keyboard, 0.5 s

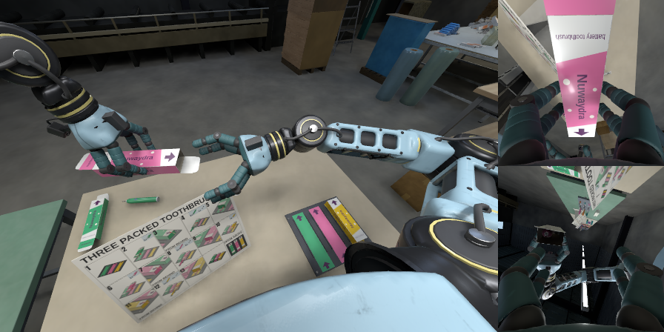R -87 275 215, -94 21 -27, 32 26 -91, 101, tips 19 -59 131, 19 58 131, -19 58 131, -19 -58 131. L -256 291 257, 19 98 6, -2 -6 100, 46, tips 19 31 131, 19 -31 131, -19 -30 131, -19 32 131. Base. Head -20 50. Camera 1567, 0 77 64, 100 0 0

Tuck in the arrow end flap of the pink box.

R> a12 f4 s18 i17 q9 j5 L> a5 r5 w1 i3 e13 l1 x15
